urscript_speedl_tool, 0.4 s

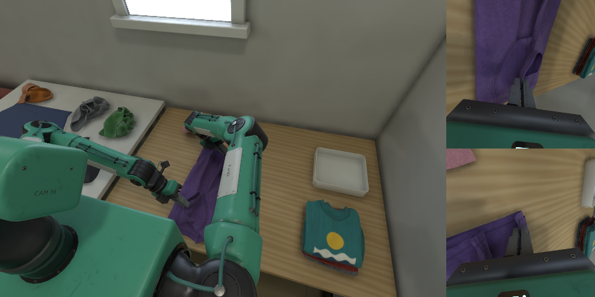R -29 836 665, 59 78 -18, 75 -62 -22, 4. L -185 809 403, 59 79 -18, 76 -61 -22, 4. Base. Camera 871, -4 77 64, 100 5 0

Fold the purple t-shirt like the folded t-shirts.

speedl(in_tool([0.000, -0.011, 0.005, -0.05, -0.01, 0.00]), a=5) # right
rq_move(255) # right
speedl(in_tool([0.000, -0.034, 0.023, -0.08, -0.01, 0.01]), a=5) # left
rq_move(241) # left
set_base([0.000, 0.000, 0.000])
